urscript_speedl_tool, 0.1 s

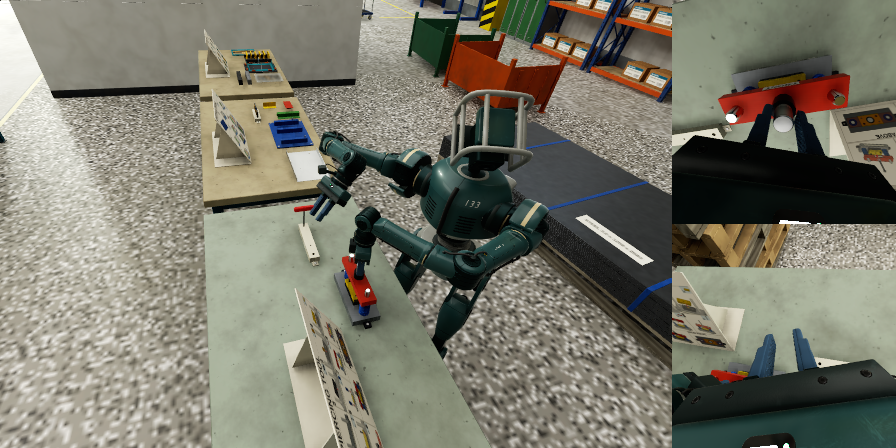R -18 727 896, -54 74 -39, -59 0 81, 26. L 134 863 797, 0 100 0, -11 0 -99, 32. Base. Camera 1024, 4 65 76, 100 -6 0

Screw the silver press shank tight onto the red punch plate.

speedl(in_tool([0.000, 0.000, 0.000, 0.00, 0.00, 0.00]), a=5) # right
rq_move(196) # right
speedl(in_tool([0.000, 0.000, 0.000, -0.01, 0.00, -2.02]), a=5) # left
rq_move(181) # left
set_base([0.000, 0.000, 0.00])
